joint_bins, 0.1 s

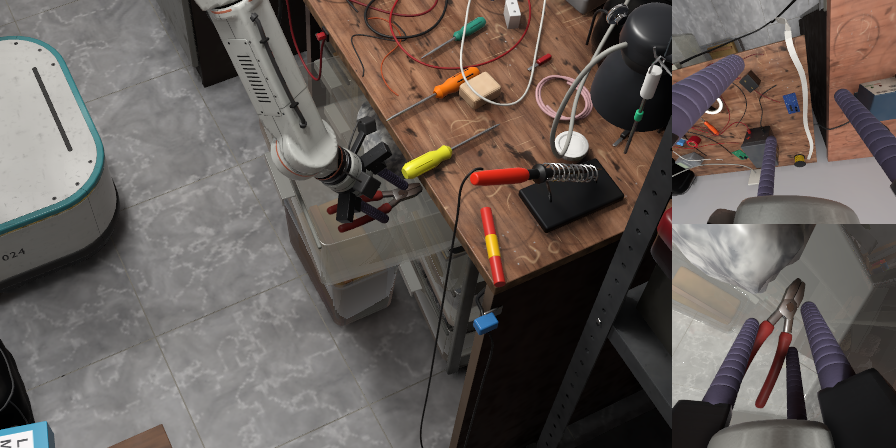R joints 94 30 -23 70 123 -39 -24, 619 -658 513, 57 -7 -82, 81 -10 57, 58. L joints 146 -9 26 73 17 -86 54, 641 -13 996, 0 0 -100, 0 100 0, 116. Torso joints 588. Camera 87 -1563 2041, 24 49 -84, 90 -44 0

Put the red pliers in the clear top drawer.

127 128 128 127 128 128 128 154 128 128 128 128 128 128 128 255 128
